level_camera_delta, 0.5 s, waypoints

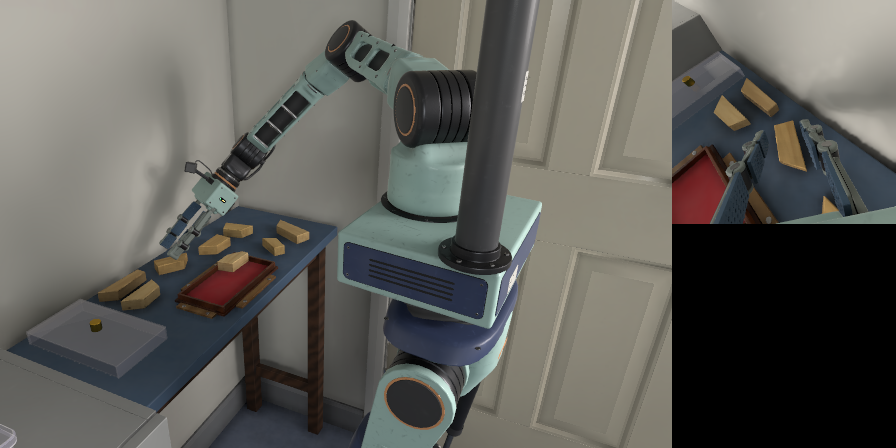R -365 563 1081, -60 69 -39, -55 0 84, 49. Base. Camera 625, 1 42 91, 100 -2 0

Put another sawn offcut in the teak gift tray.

R498522499500500500500
